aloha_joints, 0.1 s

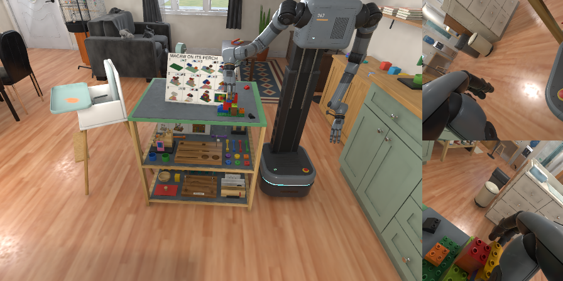R joints -42 19 35 126 54 -64 -26, 262 -519 927, 0 -1 -100, 100 -3 0, 71, tips 16 1 123, 27 88 125, 6 88 124, -13 42 59. L joints -28 23 -46 55 42 30 -40, 112 260 541, 20 14 -97, -85 52 -9, 96, tips 17 13 122, 29 -106 123, 6 -107 125, -18 -107 121. Torso joints 777. Base. Camera 1532 -632 1520, -81 1 -59, -1 100 2
[-0.488, 0.404, -0.794, 0.957, 0.731, 0.518, -0.701, 1.00, 0.017, 0.013, 0.122, 0.029, -0.106, 0.123, 0.006, -0.107, 0.125, -0.018, -0.107, 0.121, -0.736, 0.330, 0.610, 2.207, 0.946, -1.119, -0.449, 0.74, 0.016, 0.001, 0.123, 0.027, 0.088, 0.125, 0.006, 0.088, 0.124, -0.013, 0.042, 0.059, 0.777, 0.000, 0.000, 0.000]

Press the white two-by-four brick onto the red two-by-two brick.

[-0.487, 0.404, -0.795, 0.956, 0.731, 0.518, -0.701, 1.00, 0.017, 0.013, 0.122, 0.029, -0.106, 0.123, 0.006, -0.107, 0.125, -0.018, -0.107, 0.121, -0.736, 0.331, 0.610, 2.206, 0.946, -1.119, -0.449, 0.75, 0.017, 0.003, 0.123, 0.028, 0.090, 0.125, 0.006, 0.090, 0.124, -0.013, 0.041, 0.064, 0.777, 0.000, 0.000, 0.000]
